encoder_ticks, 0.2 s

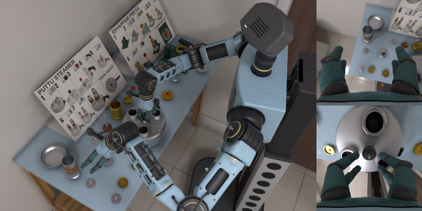R joints 56 3 -61 84 51 -109 161, 450 34 898, 0 -1 -100, -9 -100 1, 42, tips 18 -29 131, 19 29 131, -19 29 131, -19 -29 131. L joints 40 63 -28 113 56 -81 122, 555 322 1011, 58 -2 -82, -4 -100 0, 112, tips 19 66 131, 19 -66 131, -19 -66 131, -19 66 131. Torso joints 693. Base. Camera 187 820 2022, 16 -59 -79, -96 -26 0
2686,2080,1356,3003,2628,810,3877,42,18,-29,131,19,29,131,-19,29,131,-19,-29,131,2498,2760,1726,3339,2687,1127,3438,112,19,66,131,19,-66,131,-19,-66,131,-19,66,131,693,0,0,2048

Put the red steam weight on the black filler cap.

2732,2093,1400,3049,2647,745,3891,39,18,-26,131,19,25,130,-19,24,130,-19,-24,130,2498,2760,1726,3339,2687,1127,3438,112,19,66,131,19,-66,131,-19,-66,131,-19,66,131,693,0,0,2048
